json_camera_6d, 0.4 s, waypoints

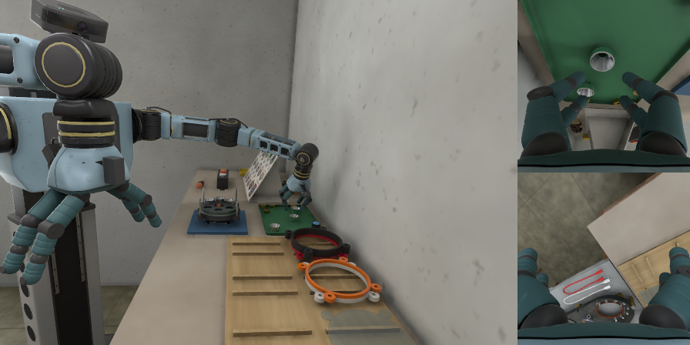R -214 96 377, -5 97 22, 44 -18 88, 112, tips 19 -85 119, 19 84 120, -19 84 120, -19 -84 120. L 131 120 1086, -14 81 56, -97 0 -24, 45, tips 18 31 131, 19 -31 131, -19 -30 131, -19 30 131. Base. Camera 422, 5 -97 -23
{"right": {"position": [-0.214, 0.096, 0.377], "rotation": [-0.894, -0.143, 0.424, 0.444, -0.180, 0.878], "gripper": 0.112, "thumb": [0.019, -0.085, 0.119], "index": [0.019, 0.084, 0.120], "middle": [-0.019, 0.084, 0.120], "ring": [-0.019, -0.084, 0.120]}, "left": {"position": [0.131, 0.120, 1.086], "rotation": [0.194, 0.581, -0.791, -0.971, -0.004, -0.241], "gripper": 0.045, "thumb": [0.018, 0.031, 0.131], "index": [0.019, -0.031, 0.131], "middle": [-0.019, -0.030, 0.131], "ring": [-0.019, 0.030, 0.131]}, "base": [0.000, 0.000, 0.000]}

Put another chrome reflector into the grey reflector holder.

{"right": {"position": [-0.214, 0.095, 0.378], "rotation": [-0.894, -0.144, 0.424, 0.445, -0.181, 0.877], "gripper": 0.112, "thumb": [0.019, -0.085, 0.119], "index": [0.019, 0.086, 0.119], "middle": [-0.019, 0.085, 0.119], "ring": [-0.019, -0.086, 0.119]}, "left": {"position": [0.133, 0.142, 1.092], "rotation": [0.187, 0.581, -0.793, -0.974, 0.002, -0.228], "gripper": 0.046, "thumb": [0.018, 0.031, 0.131], "index": [0.019, -0.031, 0.131], "middle": [-0.019, -0.030, 0.131], "ring": [-0.019, 0.030, 0.131]}, "base": [0.000, 0.000, 0.000]}
